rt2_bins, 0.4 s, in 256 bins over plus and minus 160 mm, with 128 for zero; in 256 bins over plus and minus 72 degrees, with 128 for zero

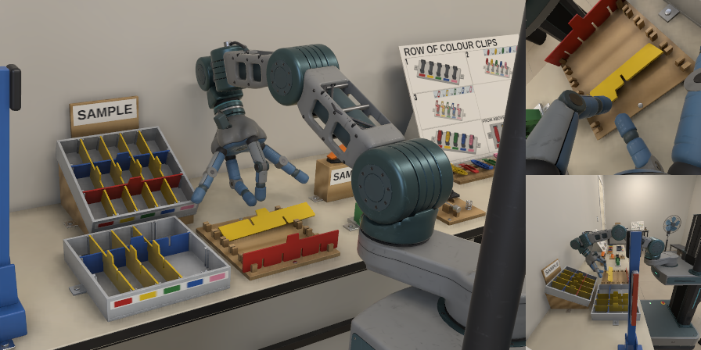R 572 95 55, -63 0 -78, 77 7 -63, 13, tips 0 -16 158, 124 0 138, 0 16 158, -125 0 138. Camera -513 776 636, 78 -50 -39, -52 -85 5

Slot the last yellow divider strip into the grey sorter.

0 125 128 125 128 128 128 235 128 128 128 128 128 128 128 128 128 128 128 128
